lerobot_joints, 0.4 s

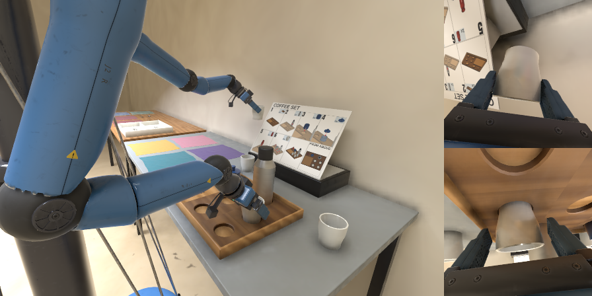R joints -13 -31 118 -3 -46 5, 383 -152 863, 66 12 -74, -18 98 0, 94. L joints 19 56 40 40 -69 -59, 823 327 1091, 61 -43 -67, 58 82 0, 72. Torso joints 746. Base. Camera -14 -579 1233, 53 80 -30, 84 -55 2
{"right_j1.pos": -13.5, "right_j2.pos": -31.1, "right_j3.pos": 118.5, "right_j4.pos": -3.1, "right_j5.pos": -45.6, "right_j6.pos": 4.5, "right_grip.pos": 100, "left_j1.pos": 18.8, "left_j2.pos": 56.4, "left_j3.pos": 40.4, "left_j4.pos": 40.0, "left_j5.pos": -69.3, "left_j6.pos": -59.1, "left_grip.pos": 77, "t1.pos": 746.5, "forward.pos": 0.0, "left.pos": 0.0, "turn_left.pos": 0.0}

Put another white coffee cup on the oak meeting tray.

{"right_j1.pos": -13.7, "right_j2.pos": -32.5, "right_j3.pos": 124.8, "right_j4.pos": -3.3, "right_j5.pos": -50.5, "right_j6.pos": 4.8, "right_grip.pos": 100, "left_j1.pos": 18.8, "left_j2.pos": 56.2, "left_j3.pos": 40.8, "left_j4.pos": 40.0, "left_j5.pos": -69.4, "left_j6.pos": -59.0, "left_grip.pos": 71, "t1.pos": 746.5, "forward.pos": -0.2, "left.pos": 0.0, "turn_left.pos": 0.0}
